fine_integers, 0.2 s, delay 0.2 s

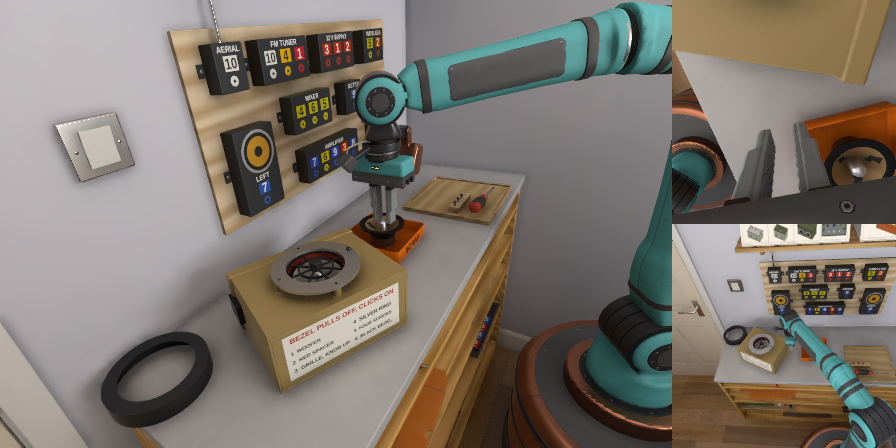R 596 219 980, 0 1 -100, 98 -20 -1, 18. Camera 377 824 1301, 43 -78 -46, -90 -43 -10
59610,21871,97969,-24237,-19863,-28,1837

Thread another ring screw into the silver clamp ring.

56970,10637,95559,-18620,-25329,-49,1837
